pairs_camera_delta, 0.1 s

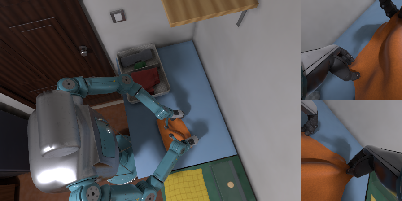R 256 270 1165, 11 35 93, 92 -40 4, 2, tips 13 35 125, 20 51 125, 5 52 126. L 180 126 1259, 5 38 92, -95 31 -8, 39, tips 15 -19 124, 21 -74 125, 4 -73 125. Base. Camera 2044, -7 -37 -93

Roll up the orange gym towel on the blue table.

R: position x=+0 y=+0 z=+0 grip=-2 thumb thumb_x=+6 thumb_y=+30 thumb_z=-12 index index_x=+0 index_y=-18 index_z=-9 middle middle_x=+0 middle_y=-11 middle_z=-6 | L: position x=-3 y=+1 z=+3 rotation rx=-0.1 ry=-0.5 rz=+0.1 grip=-7 thumb thumb_x=+0 thumb_y=-4 thumb_z=+0 index index_x=+0 index_y=+5 index_z=+0 middle middle_x=+0 middle_y=+4 middle_z=+0
